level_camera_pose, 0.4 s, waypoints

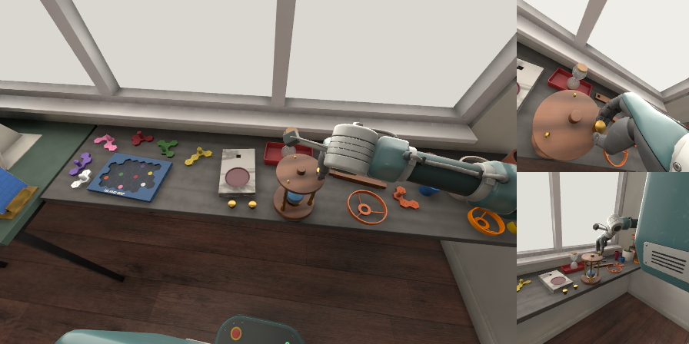R 167 463 353, -2 100 1, 34 -1 94, 18, tips 16 28 124, 24 61 125, 6 60 125, -10 43 56, -22 42 51. Base. Camera 662, 0 80 60, 100 0 0
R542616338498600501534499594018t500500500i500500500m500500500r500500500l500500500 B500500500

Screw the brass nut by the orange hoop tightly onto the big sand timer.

R542616338499600501589500545004t500511497i499491497m500496499
